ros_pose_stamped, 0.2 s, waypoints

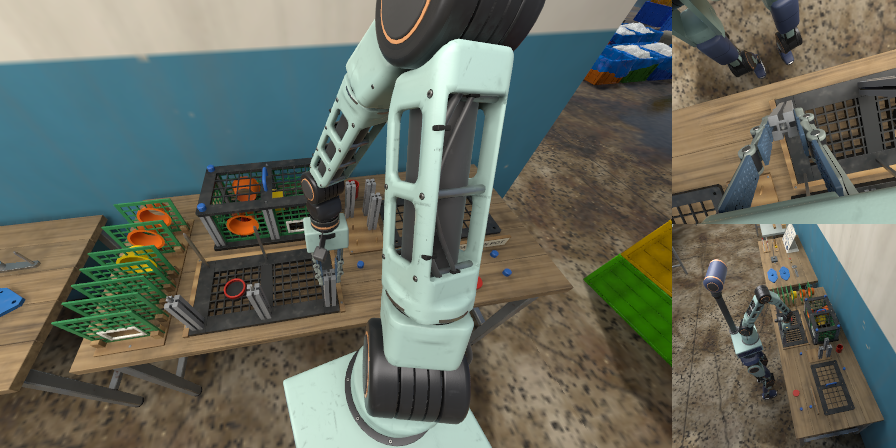R 320 9 196, -18 3 -98, 18 98 0, 31. Base. Head -20 50. Camera -7 109 818, 60 -22 -77, -34 -94 0
pose: {position: {x: 0.3203, y: 0.0086, z: 0.1959}, orientation: {x: -0.092, y: -0.992, z: -0.007, w: 0.090}}
gripper: {position: 0.0313}
base: {forward: 0.0000, left: 0.0000, turn_left: 0.000}
head: {pan: -0.349, tilt: 0.874}

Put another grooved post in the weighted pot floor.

pose: {position: {x: 0.3201, y: 0.0086, z: 0.1771}, orientation: {x: -0.092, y: -0.992, z: -0.007, w: 0.086}}
gripper: {position: 0.0175}
base: {forward: 0.0002, left: 0.0001, turn_left: 0.000}
